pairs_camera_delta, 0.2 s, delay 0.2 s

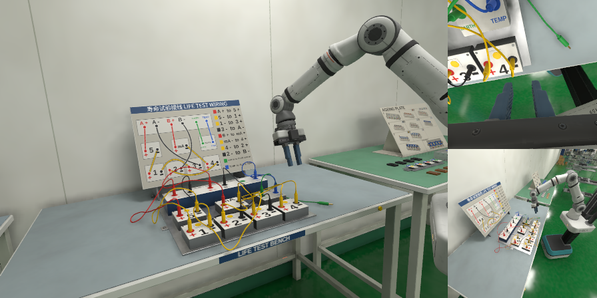R 259 49 962, 17 97 -18, 96 -11 27, 26. Base. Camera 421, -7 -98 -19

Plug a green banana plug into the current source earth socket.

position x=+60 y=+1 z=+5 rotation rx=-17.3 ry=-16.0 rz=-10.7
